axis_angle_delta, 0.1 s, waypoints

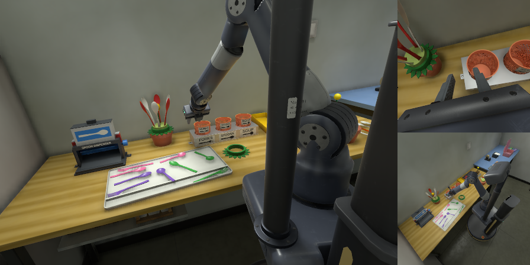R 550 314 138, 68 18 -71, 28 -96 3, 42. Base. Camera -375 298 468, 92 0 -39, -4 -99 -9

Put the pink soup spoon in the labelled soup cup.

position: -1.3 1.3 -0.2; rotation: 0.02 0.06 1.00 12.4; gripper: 1.4
base: 0.1 0.0 0.0
